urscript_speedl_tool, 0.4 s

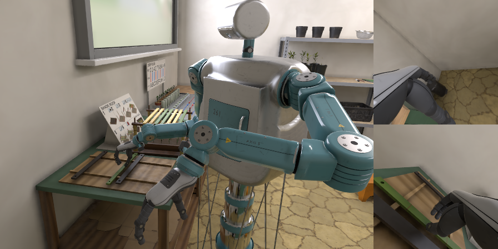R -309 611 1184, -17 98 3, -96 -18 20, 20, tips 15 29 125, 21 64 125, 4 64 125. L -43 404 487, 0 100 0, 80 0 60, 96, tips 15 12 123, 21 -106 124, 4 -106 125. Base. Camera 1456, 1 32 95, 100 -3 0

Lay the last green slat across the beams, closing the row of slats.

speedl(in_tool([0.000, -0.008, -0.011, 0.34, 0.00, 0.00]), a=5) # right
rq_move(201) # right
set_thumb([-0.001, 0.003, 0.000]) # right
set_index([0.000, 0.000, 0.000]) # right
set_middle([0.000, 0.000, 0.000]) # right
speedl(in_tool([0.000, 0.000, 0.000, 0.00, 0.00, 0.00]), a=5) # left
rq_move(0) # left
set_thumb([0.000, 0.000, 0.000]) # left
set_index([0.000, 0.000, 0.000]) # left
set_middle([0.000, 0.000, 0.000]) # left
set_base([0.000, 0.000, 0.000])
